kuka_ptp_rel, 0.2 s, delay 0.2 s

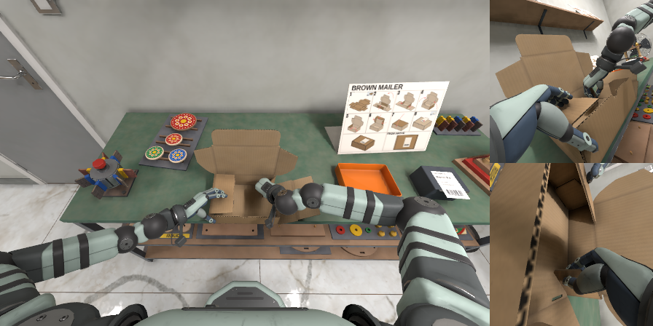R joints 64 41 88 114 27 54 -108, 485 -78 826, 34 -21 -91, 70 71 10, 0, tips 9 36 103, 17 44 105, 4 46 105, -11 48 102. L joints 45 67 87 120 -15 -3 -96, 399 89 873, 11 -72 -69, -77 38 -52, 81, tips 12 9 104, 18 -85 105, 3 -84 105, -9 -86 102. Torso joints 745. Base. Head 0 52. Camera 123 2 1472, 62 0 -79, 0 -100 0

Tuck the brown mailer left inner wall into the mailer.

R: PTP_REL {A1 0.00, A2 -0.03, A3 0.02, A4 0.08, A5 0.07, A6 0.11, A7 0.06}
L: PTP_REL {A1 5.64, A2 0.51, A3 0.11, A4 1.59, A5 10.27, A6 1.88, A7 2.72}
L: GRIP(75.1)
L: SET_thumb({thumb_x 0.8, thumb_y -2.0, thumb_z 0.5})
